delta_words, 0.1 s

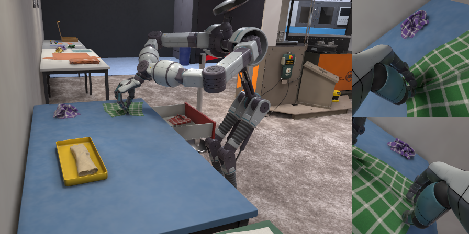R -324 556 1917, -23 97 -9, -89 -25 -37, 30, tips 22 34 153, 30 84 154, 6 84 155. L -274 534 1706, 0 100 -1, 92 1 40, 0, tips 22 -51 152, 32 -66 154, 5 -65 153. Base. Camera 1433, 1 33 94, 100 -4 0

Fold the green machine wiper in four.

R down 6 away 1 tipaway 1 tipright 1 open 10t499491501i501500501m500500500 L right 0t503475489i497518492m501507496 B500500500
